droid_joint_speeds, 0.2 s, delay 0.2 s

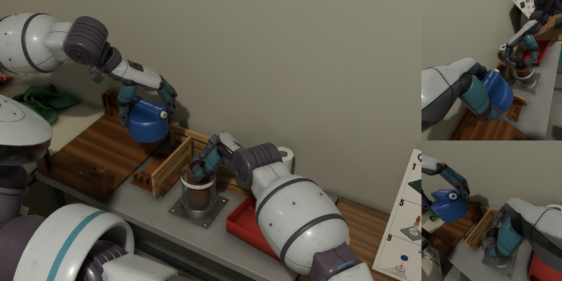R joints -2 89 44 137 95 -39 57, 559 -215 146, -6 70 -71, 100 8 0, 18, tips 24 32 134, 26 85 135, 9 54 93. L joints 136 37 -74 123 84 -75 41, 596 -59 230, 0 0 -100, -66 75 0, 93, tips 22 -3 154, 30 -118 156, 6 -114 154. Torso joints 273. Camera -311 -594 983, 73 29 -62, 37 -93 0

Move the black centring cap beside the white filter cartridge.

[0.00, 0.00, 0.00, 0.00, 0.00, 0.00, 0.00, 0.92, 0.000, 0.000, 0.000, 0.000, -0.008, 0.000, 0.000, 0.000, 0.000, 0.00, 0.00, 0.00, 0.00, 0.00, 0.00, 0.00, 0.34, 0.000, 0.000, 0.000, 0.000, 0.000, 0.000, 0.000, 0.000, 0.000, 0.000]
